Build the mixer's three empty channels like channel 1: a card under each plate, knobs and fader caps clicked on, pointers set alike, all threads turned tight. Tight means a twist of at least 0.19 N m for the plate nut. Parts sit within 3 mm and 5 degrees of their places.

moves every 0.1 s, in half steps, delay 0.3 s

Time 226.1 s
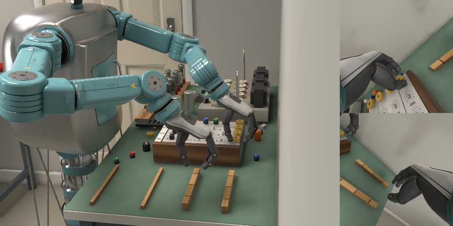C521 R507630499500600500597500477030t515524624i524569626m506569625e420572469 L542642559499600500403499522032t520479625i524433625m507433625e505591637

L472500479t501500500
L480500463
L489500457
L504500462i500506499m500501500
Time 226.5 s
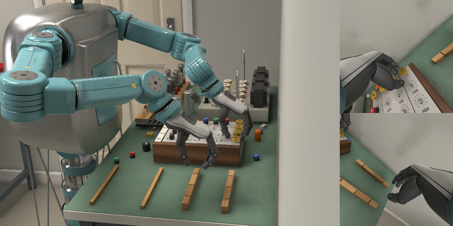C521 R508630499500600500597500477030t515524624i524569626m506569625e420573469 L539643563500600500402500522027t514473624i524430626m507432625e507591643

L515500474
L529500497i500501500m500504499
L529500518i500499500m500501499
L519500535i500499500
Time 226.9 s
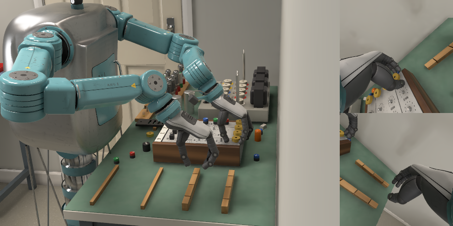C521 R508630499500600500597500477030t515524624i524569626m506569625e420573469 L538643556500600500402500522028t515474624i524433625m507431626e504591635

L508500544m500499500e516498543
L497500545t494495500
L482500525t495494499
L470502500t499497500
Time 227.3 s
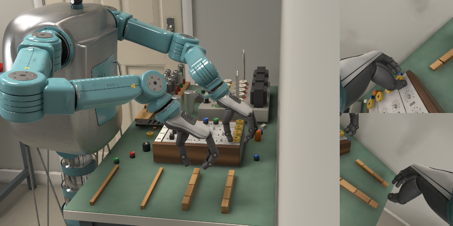C521 R507630499500600500597500477030t515524624i524569626m506569625e420573469 L542643559499600500402500522032t520479625i524432625m507432625e505591637

L472500479t501500500
L481500465
L490500456i500505499
L503500460i500507499m500501500
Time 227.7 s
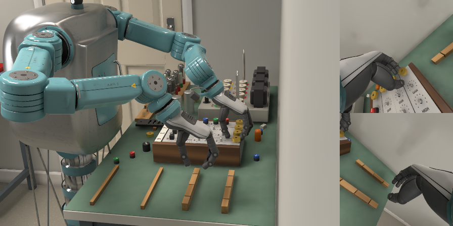C521 R508630499500600500597500477030t515524624i524569626m506569625e420573469 L539643563500600500402500522028t514473624i524429626m507432625e507591643

L515500474i500503500
L528500499i500500501m500504499
L528500521i500499500m500501500
L521500535
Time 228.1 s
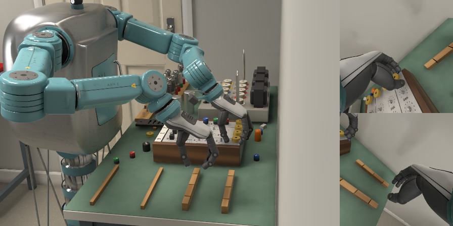C521 R508630499500600500597500477030t515524624i524569626m506569625e420573469 L538643556500600500402500522027t515474624i524433625m507431625e504591635

L509500542
L496500543t494495499e513498542
L491500530t495493499
L492500512t499498499
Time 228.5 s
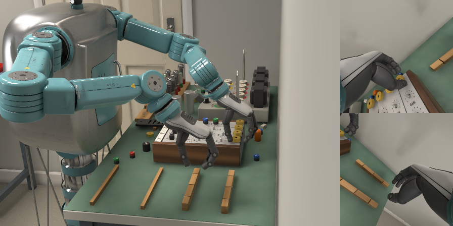C521 R507630499500600500597500477030t515524624i524569626m506569625e420573469 L542643559499600500403499522032t520479625i524433625m507433625e505591637

Lt501500500
hold
hold
L485500491
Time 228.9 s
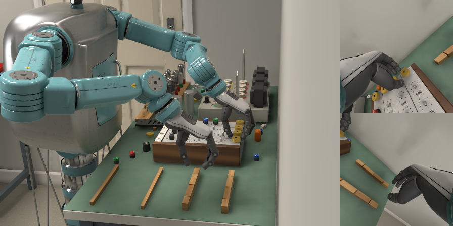C521 R508630499500600500597500477030t515524624i524569626m506569625e420572469 L541642565500600500402500522026t514473624i524432625m507433625e507591643

L473500481
L474500470
L483500459
L496502458i500506499
L508500462i499506499
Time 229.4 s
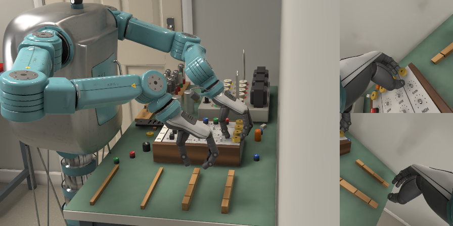C521 R508630499500600500597500477030t515524624i524569626m506569625e420572469 L539642563500600500402500522028t515474624i524429626m507433625e506591642

L522500484i500501500
L530500509
L526500530
L514500540
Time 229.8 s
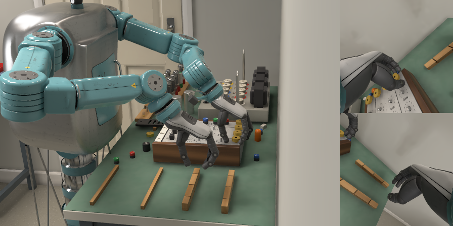C521 R508630499500600500597500477030t515524624i524569626m506569625e420572469 L538643555500600500402500522027t515474624i524433625m507431626e504591634

L501502545t495498499
L489500537t493494499e512500538
L477500512e507498517
L470500491t500499500
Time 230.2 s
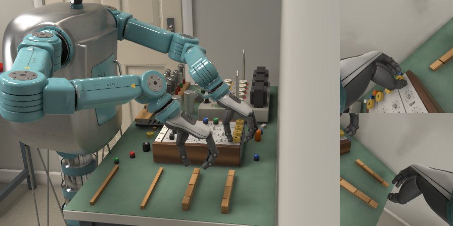C521 R507630499500600500597500477030t515524624i524569626m506569625e420572469 L542643559499600500403500522031t520479625i524433625m507432625e505591638

L475500471
L482500458
L495500457i499506499
L508500462i499506499
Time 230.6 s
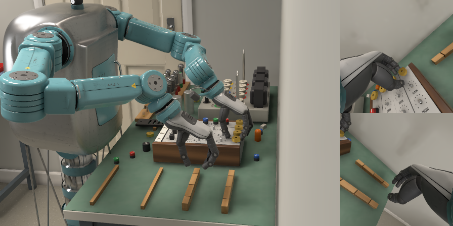C521 R508630499500600500597501477030t515524624i524569626m506569625e420573469 L539643563500600500402500521027t514473624i524430626m507432625e507591642

L522500484i500501500
L530500509
L525500529
L514500540
